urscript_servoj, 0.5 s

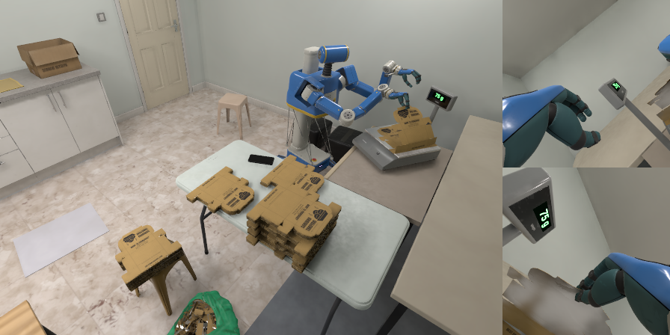R joints 73 7 -44 89 -32 -100 60, 672 48 1035, 77 -30 -57, 53 -20 82, 0, tips 15 37 126, 22 47 125, 4 48 127. L joints 39 48 16 129 35 -86 25, 572 308 1092, 72 -1 -69, -69 1 -72, 32, tips 15 -23 124, 21 -70 125, 4 -70 125. Torso joints 416. Base. Camera 1272 -1753 1832, -60 50 -63, 64 77 0
servoj([1.2669, 0.1237, -0.7689, 1.5502, -0.5536, -1.7523, 1.0510]) # right
rq_move(255) # right
set_thumb([0.015, 0.037, 0.126]) # right
set_index([0.022, 0.047, 0.125]) # right
set_middle([0.004, 0.048, 0.127]) # right
servoj([0.6759, 0.8393, 0.2711, 2.2571, 0.6129, -1.4943, 0.4426]) # left
rq_move(170) # left
set_thumb([0.015, -0.023, 0.124]) # left
set_index([0.021, -0.070, 0.125]) # left
set_middle([0.004, -0.070, 0.125]) # left
set_torso([0.416])
set_base([0.000, 0.000, 0.0000])

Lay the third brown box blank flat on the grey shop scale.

servoj([1.0675, 0.0599, -0.9604, 1.6720, -0.7380, -1.8672, 1.1431]) # right
set_thumb([0.016, 0.052, 0.121]) # right
set_index([0.021, 0.040, 0.122]) # right
set_middle([0.005, 0.043, 0.124]) # right
servoj([0.6778, 0.8400, 0.2698, 2.2564, 0.6126, -1.4951, 0.4432]) # left
rq_move(169) # left
set_index([0.021, -0.070, 0.126]) # left
set_middle([0.004, -0.071, 0.125]) # left
